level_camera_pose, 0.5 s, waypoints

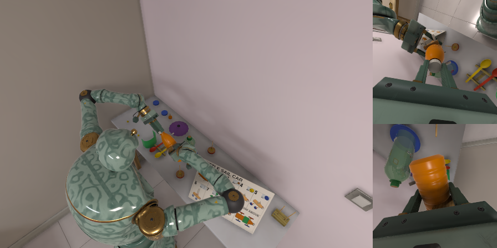R -67 989 646, -35 72 60, -74 18 -65, 64. L -149 899 712, 59 66 -47, -56 75 35, 30. Base. Camera 1230, 0 76 65, 100 0 0
R483747411465572560426518435064 L463725428559566453444575535030 B500500500

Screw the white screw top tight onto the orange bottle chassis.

R483747411466573559427519434062 L463725428559566453527539588026
